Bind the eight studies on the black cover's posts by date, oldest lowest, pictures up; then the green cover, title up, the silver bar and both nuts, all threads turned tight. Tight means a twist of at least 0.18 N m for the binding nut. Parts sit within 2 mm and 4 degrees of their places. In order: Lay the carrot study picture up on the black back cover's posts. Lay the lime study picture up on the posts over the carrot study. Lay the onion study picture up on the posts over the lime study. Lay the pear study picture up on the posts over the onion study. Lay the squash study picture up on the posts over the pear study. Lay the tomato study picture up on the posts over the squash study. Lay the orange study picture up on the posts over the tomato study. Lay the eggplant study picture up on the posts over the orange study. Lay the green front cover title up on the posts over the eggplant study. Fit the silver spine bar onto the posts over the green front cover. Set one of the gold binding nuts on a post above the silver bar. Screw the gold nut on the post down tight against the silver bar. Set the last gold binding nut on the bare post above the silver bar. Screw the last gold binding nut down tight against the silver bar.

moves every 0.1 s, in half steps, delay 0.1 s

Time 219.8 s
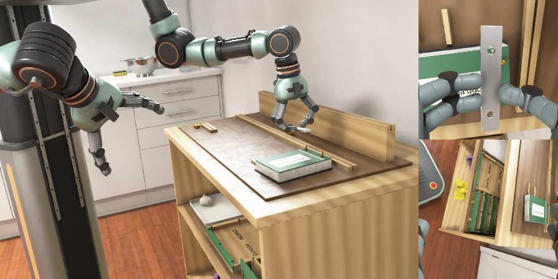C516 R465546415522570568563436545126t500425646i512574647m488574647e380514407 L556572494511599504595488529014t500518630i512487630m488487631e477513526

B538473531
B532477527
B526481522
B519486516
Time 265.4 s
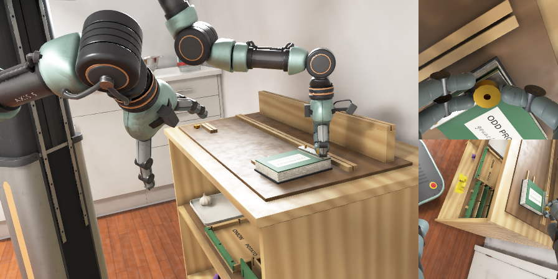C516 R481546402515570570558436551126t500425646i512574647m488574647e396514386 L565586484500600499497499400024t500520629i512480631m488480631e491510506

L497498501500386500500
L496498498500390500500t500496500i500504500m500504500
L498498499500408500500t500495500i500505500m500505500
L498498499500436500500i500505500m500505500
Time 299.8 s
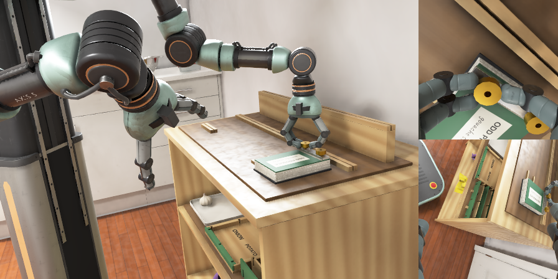C516 R481546402515570570558436551126t500425646i512574647m488574647e396514386 L558586500500600500585500447019t500519630i512483631m488484630e483511520

Lt500502499m500505500
Lt500497498i500502499m500501499
L500498500500502500500t500493496i500506498m500502498
L500498500500516500500t500492497m500503498
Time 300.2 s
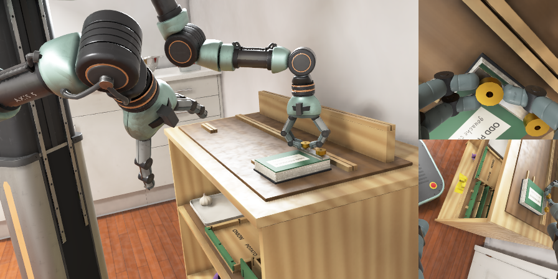C516 R480546402515570570558436551126t500425646i512574647m488574647e396514386 L558586500500600500585500447018t500520629i512484630m488486630e483511520

L499498502500536500500t500493497m500504498
L499496502500568500500t500493497i500506498m500505498
L499496502500598500500t500492496i500507497m500506497
L499496502500612500500i500507497
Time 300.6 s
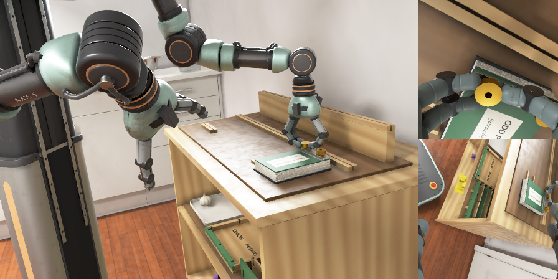C516 R481546402515570570558436551126t500425646i512574647m488574647e396514386 L558586500500600500552500414016t500519629i512485630m488487630e483511520

L499498502498614499500t500490495i500509496m500507497
L499498502498614499500t500489495
L499496502500614500500i500509496m500508496
L500496500500614500500t500488494i500510496m500509496
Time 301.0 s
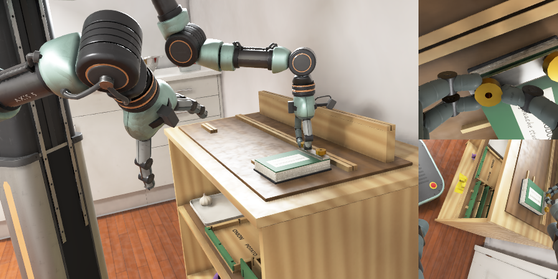C516 R481546402515570570558436551126t500425646i512574647m488574647e396514386 L558586500500600500472500404015t500519629i512486630m488487630e483511520

L500498500500614500500t500487493i500510495m500509495
L500496500500616500500
L500496500500614500500
L500498500500614500500
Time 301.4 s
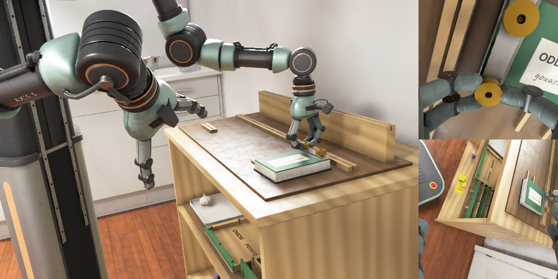C516 R481546402515570570558436551126t500425646i512574647m488574647e396514386 L558586500500600500410500456014t500518630i512486630m488488630e483511520

L500496500500614500500
L499496497500614500500
L499498497500612500500
L498498499500616500500
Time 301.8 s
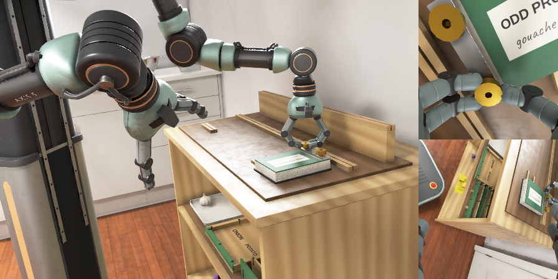C516 R481546402515570570558436551126t500425646i512574647m488574647e396514386 L559586500500600500407500537014t500518630i512486630m488488630e483511520

L498496499500614500500
L496496498500616500500
L496496498499616502500
L496498498499616502500
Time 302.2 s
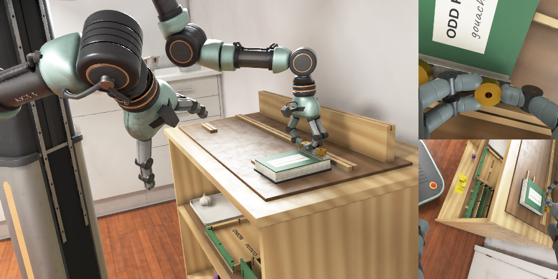C516 R481546402515570570558436551126t500425646i512574647m488574647e396514386 L559586500500600500474500597014t500518630i512486630m488488630e483511520

L496498498500614500500
L496496500501616498500
L496496500500616500500
L496496500500616500500
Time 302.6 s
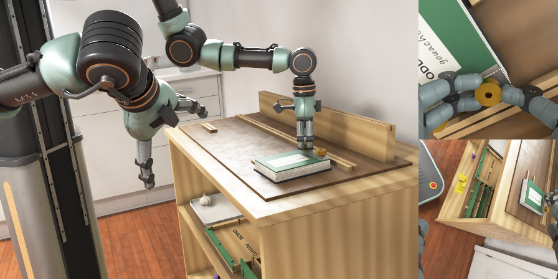C516 R481546402515570570558436551126t500425646i512574647m488574647e396514386 L558586500500600500545500589014t500518630i512486630m488488630e483511520

L498496499500614500500
L497496501500614500500
L497496501500610500500t500491495i500508496m500507497
L497496501500592500500t500497499i500503499m500502499
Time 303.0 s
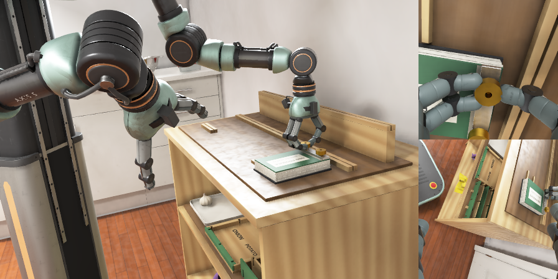C516 R481546402515570570558436551126t500425646i512574647m488574647e396514386 L558586500500600500596500527014t500518630i512486630m488488630e483511520

L497496501500562500500t500501500i500499500m500499500
L498498499500522500500t500502500i500498500m500498500
L498498499500478500500t500503499i500497499m500497499
L498498499500434500500t500504500i500496500m500496500
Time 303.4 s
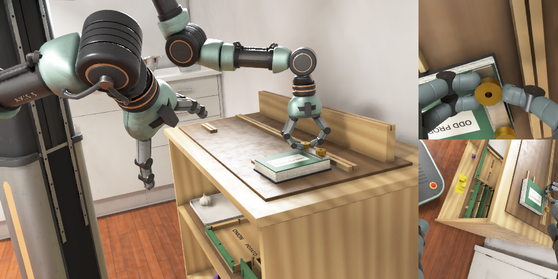C516 R480546402515570570558436551126t500425646i512574647m488574647e396514386 L558586500500600500600500509019t500521630i512484631m488485630e483511520

L498498499501402498500i500497500
L498498499501388498500t500502500m500498500
L498498499500386500500t500499500i500498500m500497500
L498498499500386500500
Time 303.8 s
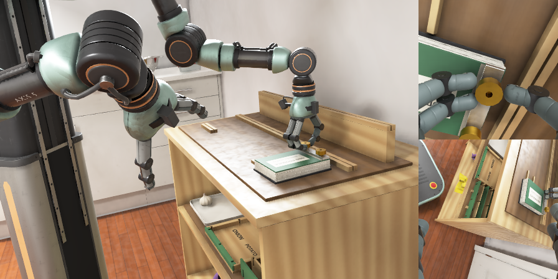C516 R481546402515570570558436551126t500425646i512574647m488574647e396514386 L558586500500600500566500575025t500524630i512481630m488482630e483511520

L500498500500386500500t500498500
L498498499500388500500
L500498500500386500500m500499500
L497498501500386500500
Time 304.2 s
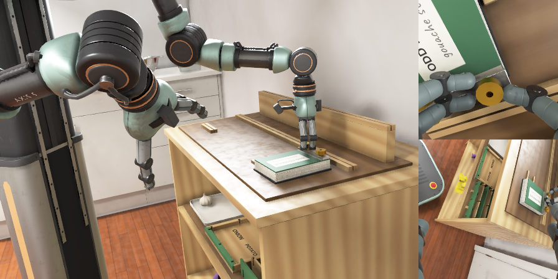C516 R481546402515570570558436551126t500425646i512574647m488574647e396514386 L558586500500600500488500599025t500522630i512480630m488480630e484511520

L497498501500388500500
L497498501500388500500
L500498500501386498500
L500498500501384498500
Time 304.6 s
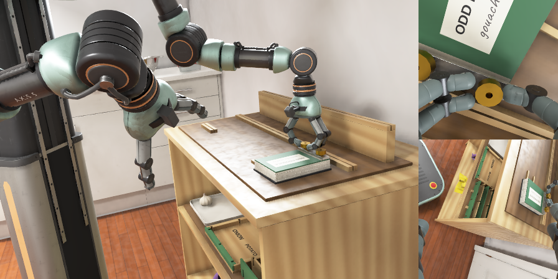C516 R481546402515570570558436551126t500425646i512574647m488574647e396514386 L559586500500600500414500550025t500522630i512480630m488480630e484511520

L498498499500388500500
L499498502500386500500
L499498502500384500500
L497498501500384500500
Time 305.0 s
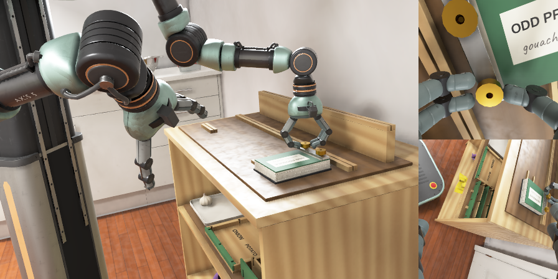C516 R481546402515570570558436551126t500425646i512574647m488574647e396514386 L559586500500600500405500470025t500522630i512480630m488480630e484510520

L497496501500386500500
L497498501500386500500
L497498501500386500500
L497498501500386500500
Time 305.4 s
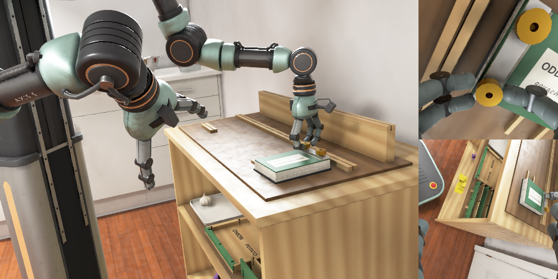C516 R481546402515570570558436551126t500425646i512574647m488574647e396514386 L558586500500600500449499414025t500522630i512480630m488480630e483510520

L497498501500388500500
L498498499500386500500
L498498499502384501500
L498498499502388501500
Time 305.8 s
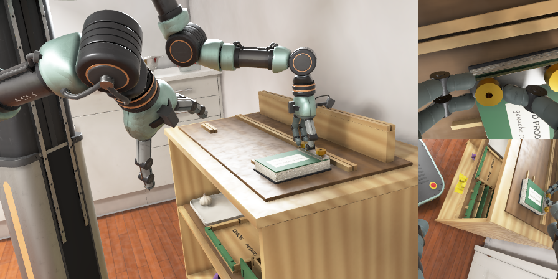C516 R481546402515570570558436551126t500425646i512574647m488574647e396514386 L558586500500600500539500408025t500522630i512480630m488480630e483511520

L498498499501392498500t500495499i500504500m500504500
L497498501501410498500t500495500i500505500m500505500
L496498500500432500500t500495500
L497498501500464500500t500501500i500505500m500505500
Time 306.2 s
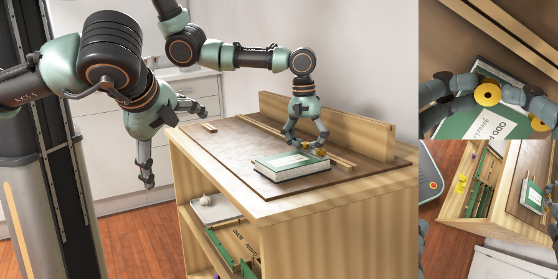C516 R481546402515570570558436551126t500425646i512574647m488574647e396514386 L558586500500600500584500445018t500519630i512483631m488484630e483511520

Li500499500m500505500
Lt500500499i500501500m500500501
Lt500494497i500503498m500502498
L498498499500504500500t500490495i500508497m500505497
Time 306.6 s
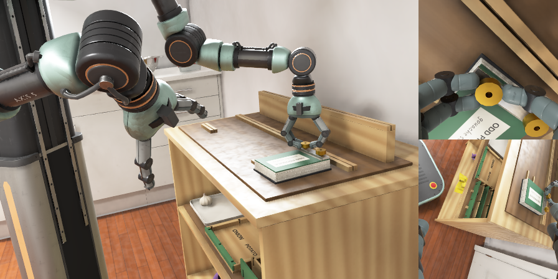C516 R480546402515570570558436551126t500425646i512574647m488574647e396514386 L558586500500600500585500447019t500520630i512484631m488485631e483511520

L498498499500516500500t500493497i500505498m500503498
L497498501500536500500t500493497i500505498m500504498
L497498501500568500500t500492496i500506497m500505497
L497498501500596500500i500507497
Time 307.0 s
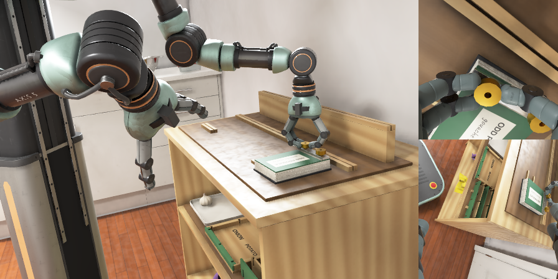C516 R481546402515570570558436551126t500425646i512574647m488574647e396514386 L558586500500600500567500426016t500518629i512485630m488486630e483511520

L497498501500610500500t500491495m500506497
L497498501500612500500t500490495i500508496m500507497
L499496502500614500500t500489494m500508496
L499496502500614500500i500509496
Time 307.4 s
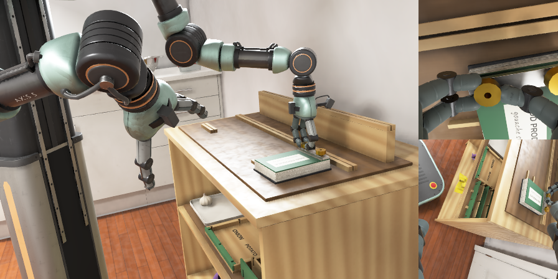C516 R481546402515570570558436551126t500425646i512574647m488574647e396514386 L558586500500600500483500402015t500518629i512486630m488487630e483511520

L499496502500614500500t500487493i500510495m500510495
L500496500498616499500m500509496
L500496500498616499500
L500496500500616500500
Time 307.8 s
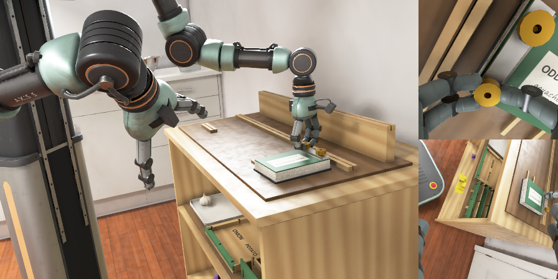C516 R481546402515570570558436551126t500425646i512574647m488574647e396514386 L558586500500600500415500447014t500518629i512486630m488487630e483511520

L500496500500616500500
L501496498500614500500
L501496498500614500500
L501496498500614500500
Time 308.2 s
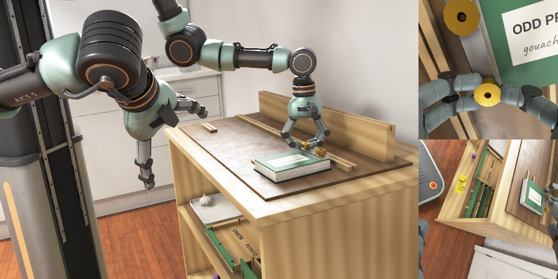C516 R481546402515570570558436551126t500425646i512574647m488574647e396514386 L559586500500600501404500527014t500518629i512486630m488487630e483511520

L498498499500614500500
L498496499500616500500
L496496498500614500500
L496496498500612500500
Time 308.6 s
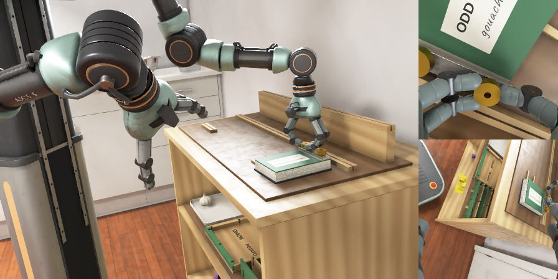C516 R481546402515570570558436551126t500425646i512574647m488574647e396514386 L559586500500600500455500589014t500517629i512486630m488486630e483511520

L496496498500614500500
L496496498500616500500
L496496498500616500500t500488494m500510495
L494496500500616500500
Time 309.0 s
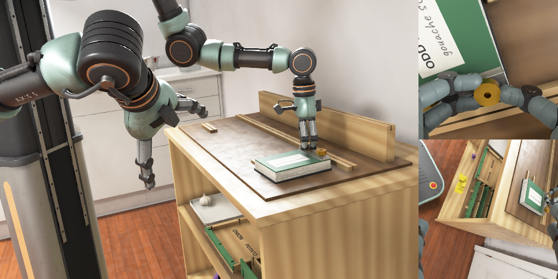C516 R481546402515570570558436551126t500425646i512574647m488574647e396514386 L559586500500600500526500597014t500518629i512486630m488487630e483511520

L494496500500614500500
L496496500500616500500
L498496499500616500500
L498496499500608500500t500490495i500507497m500508496
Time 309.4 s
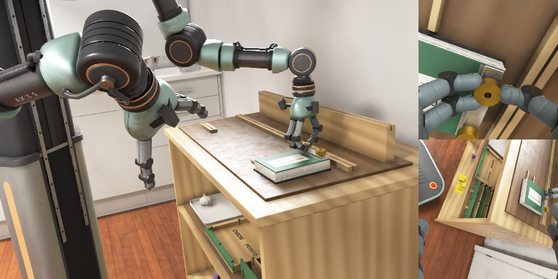C516 R481546402515570570558436551126t500425646i512574647m488574647e396514386 L558586500500600499593500537014t500518629i512486630m488487630e483511520

L497496501501590498500t500497499i500503499m500503499
L497496501501566498500t500501500i500499500m500499500
L497496501500520500500t500502500i500498500m500498500
L497498501500476500500t500503499i500497499m500497499
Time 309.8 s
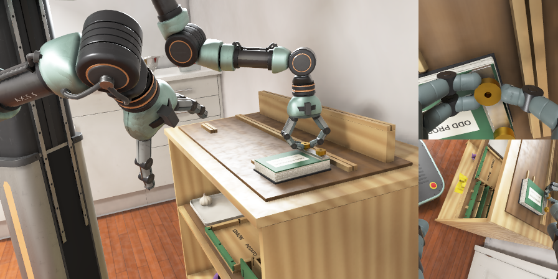C516 R481546402515570570558436551126t500425646i512574647m488574647e396514386 L558586500500600500600500501018t500520630i512485631m488485631e483511520

L498498499500432500500t500504499i500496499m500496499
L498498499500404500500
L498498499500390500500m500498500
L498498499500386500500t500499500i500498500m500498500
